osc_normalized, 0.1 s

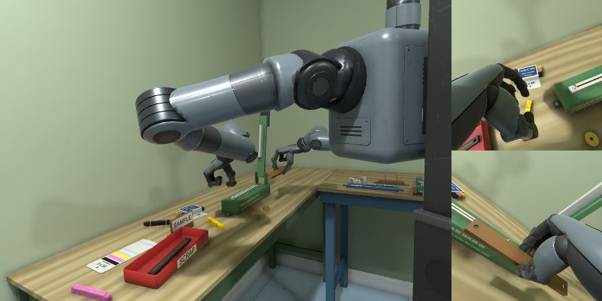R 681 -65 137, 28 20 -94, 77 54 34, 20, tips 16 25 124, 25 62 125, 6 62 124, -14 43 57. L 534 249 136, 16 -31 -94, -78 -63 7, 15, tips 17 -24 108, 26 -68 109, 6 -44 75, -13 -40 66. Camera -396 584 392, 93 -35 -13, -36 -93 -5

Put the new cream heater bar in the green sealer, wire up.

[-0.034, 0.143, -0.016, -0.015, 0.014, 0.016, 0.89, 0.000, 0.000, 0.000, 0.000, 0.000, 0.000, 0.000, 0.000, 0.000, 0.000, 0.000, 0.000, -0.032, 0.020, 0.008, -0.003, -0.005, -0.022, 0.69, 0.000, 0.000, 0.000, 0.000, 0.000, 0.000, 0.000, 0.000, 0.000, 0.000, 0.000, 0.000]
